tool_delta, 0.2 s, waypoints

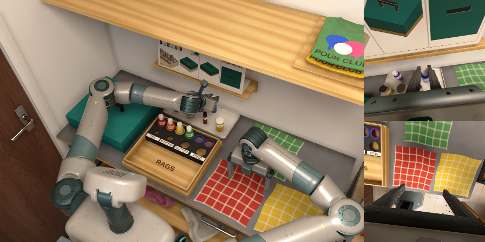R 162 1209 699, 0 100 0, 86 0 -51, 128. L 60 1217 1143, 40 62 68, 86 0 -51, 22. Base. Camera 1404, -5 77 64, 100 7 0

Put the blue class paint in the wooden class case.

R500500500500500500500 L475499461500500500498 B500500500
